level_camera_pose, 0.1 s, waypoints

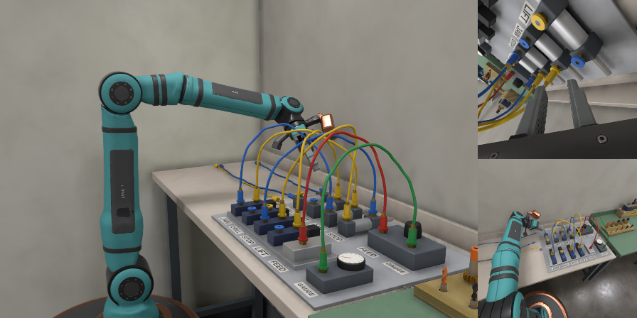R 228 319 1374, 30 67 -68, 27 62 73, 26. Camera 453, 0 21 98, 100 2 0
R557580593530567432527562573026

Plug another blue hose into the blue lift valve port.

R549578605528576441445562555050
